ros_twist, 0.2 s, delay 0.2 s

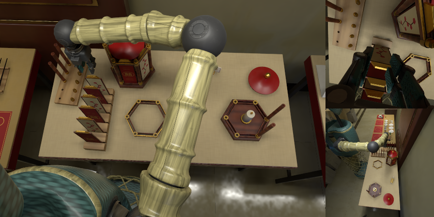R 625 175 290, 0 0 -100, 6 -100 0, 36. Base. Camera 156 -255 1252, 33 8 -94, 19 -98 -1

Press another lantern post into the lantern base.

twist: {linear: {x: 0.028, y: 0.266, z: -0.010}, angular: {x: 0.00, y: 0.00, z: 0.00}}
gripper: {position: 0.036}
cmd_vel: {linear: {x: 0.000, y: 0.000}, angular: {z: 0.00}}
